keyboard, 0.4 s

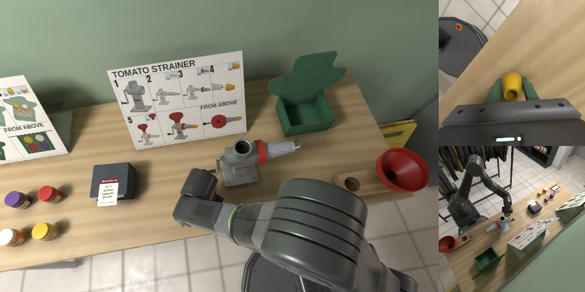R -66 830 175, 1 100 0, -86 0 51, 43. Base. Camera 844, -3 90 42, 100 3 0

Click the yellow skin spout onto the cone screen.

> d3 r14 w1 q1 j1 x10
